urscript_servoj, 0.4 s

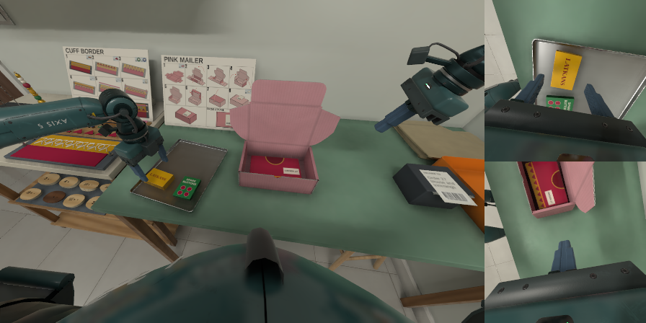R joints 117 66 -106 95 -66 79 -59, 491 -310 225, 19 34 -92, 98 -9 17, 0. L joints 96 65 -102 107 -90 83 -66, 434 316 72, 1 0 -100, 95 -31 1, 79. Torso joints 331. Base. Head 5 46. Camera 110 7 460, 69 6 -72, 9 -100 0
servoj([2.0508, 1.1485, -1.8462, 1.6530, -1.1524, 1.3776, -1.0211]) # right
rq_move(255) # right
servoj([1.6670, 1.1336, -1.7726, 1.8743, -1.5672, 1.4433, -1.1463]) # left
rq_move(73) # left
set_torso([0.331])
set_base([0.000, 0.000, 0.0000])
set_head([0.0906, 0.7997])

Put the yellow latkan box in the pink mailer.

servoj([2.0497, 1.1488, -1.8460, 1.6552, -1.1524, 1.3755, -1.0188]) # right
rq_move(254) # right
servoj([1.5949, 1.1225, -1.8351, 1.8351, -1.6256, 1.3283, -1.1644]) # left
rq_move(80) # left
